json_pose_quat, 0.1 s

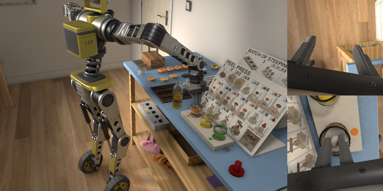R 202 -605 77, -7 -19 -98, -95 32 1, 14. L 384 366 170, 26 32 -91, 78 -62 0, 72. Base. Camera -677 -1198 716, 58 65 -49, 75 -66 0
{"right": {"position": [0.202, -0.605, 0.077], "rotation": [0.086, 0.579, -0.809, 0.058], "gripper": 0.014}, "left": {"position": [0.384, 0.366, 0.170], "rotation": [0.091, -0.880, -0.426, -0.189], "gripper": 0.072}, "base": [0.000, 0.000, 0.000]}

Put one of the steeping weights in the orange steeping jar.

{"right": {"position": [0.202, -0.605, 0.066], "rotation": [0.086, 0.578, -0.809, 0.059], "gripper": 0.008}, "left": {"position": [0.384, 0.367, 0.170]}}
